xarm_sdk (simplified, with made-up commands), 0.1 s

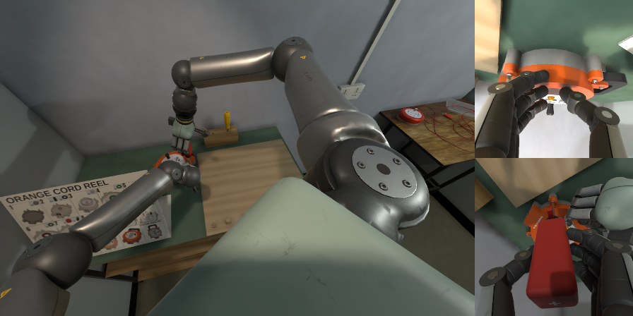R 607 -251 1006, 23 14 -96, -56 83 -1, 36, tips 0 -27 144, 23 24 145, 0 27 146, -23 19 146. L 596 -184 872, 68 -7 -73, 10 99 -1, 14, tips 0 17 145, 23 -15 146, 0 -15 147, -23 -15 147. Base. Head -46 52. Camera 104 -55 1539, 43 -44 -79, -72 -70 0
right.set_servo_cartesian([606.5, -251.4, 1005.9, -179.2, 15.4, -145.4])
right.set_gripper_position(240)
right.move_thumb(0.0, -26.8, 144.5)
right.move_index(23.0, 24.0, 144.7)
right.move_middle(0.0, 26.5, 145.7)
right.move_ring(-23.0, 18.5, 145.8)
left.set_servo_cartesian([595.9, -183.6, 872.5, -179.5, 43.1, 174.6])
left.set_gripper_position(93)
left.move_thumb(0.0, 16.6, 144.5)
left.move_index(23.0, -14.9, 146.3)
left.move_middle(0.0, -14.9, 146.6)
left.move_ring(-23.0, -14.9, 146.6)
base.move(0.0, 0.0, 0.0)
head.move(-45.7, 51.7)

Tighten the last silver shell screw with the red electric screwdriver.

right.set_servo_cartesian([605.5, -253.1, 999.7, -179.2, 14.9, -142.4])
right.set_gripper_position(139)
right.move_thumb(0.0, 5.1, 130.9)
right.move_index(23.0, 3.4, 138.2)
right.move_middle(0.0, 6.5, 140.3)
right.move_ring(-23.0, 10.9, 143.4)
left.set_servo_cartesian([595.6, -182.6, 861.5, -178.7, 42.2, 175.1])
left.set_gripper_position(236)
left.move_thumb(0.0, 32.6, 145.5)
left.move_index(23.0, -26.9, 146.3)
left.move_middle(0.0, -23.9, 146.7)
left.move_ring(-23.0, -23.9, 146.7)
base.move(0.0, 0.1, 0.0)
